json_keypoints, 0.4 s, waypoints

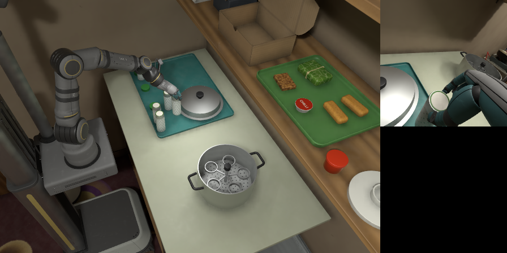R 511 87 970, 30 17 -94, 48 -88 0, 21, tips 12 15 105, 13 62 105, 6 36 56. Base. Camera 192 -879 1952, 24 60 -76, 93 -38 -1
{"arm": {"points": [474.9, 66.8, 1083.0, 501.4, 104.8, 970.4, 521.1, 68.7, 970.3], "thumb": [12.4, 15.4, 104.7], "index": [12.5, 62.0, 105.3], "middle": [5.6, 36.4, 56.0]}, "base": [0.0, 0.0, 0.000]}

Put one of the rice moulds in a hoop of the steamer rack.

{"arm": {"points": [501.0, -27.4, 1129.1, 534.4, 0.6, 1016.5, 544.3, -23.8, 1016.5], "thumb": [13.7, 32.8, 101.4], "index": [14.2, 44.8, 101.4], "middle": [5.6, 36.9, 53.5]}, "base": [-0.1, 0.0, 0.000]}
